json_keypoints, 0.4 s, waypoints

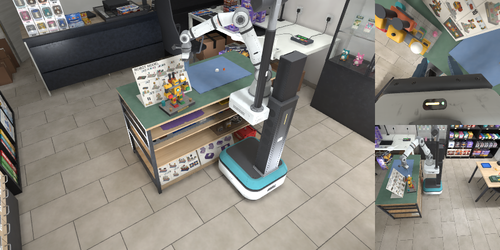R 420 394 272, 0 0 -100, 76 -65 0, 52. Base. Camera -994 1189 1120, 66 -36 -65, -51 -86 -4
{"arm": {"points": [420.0, 393.3, 391.6, 392.5, 417.1, 271.7, 447.5, 370.4, 271.5]}, "base": [0.0, 0.0, 0.000]}

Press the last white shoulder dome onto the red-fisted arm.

{"arm": {"points": [488.5, 260.8, 377.8, 464.6, 287.4, 257.7, 512.4, 233.4, 257.9]}, "base": [0.2, 0.0, 0.000]}
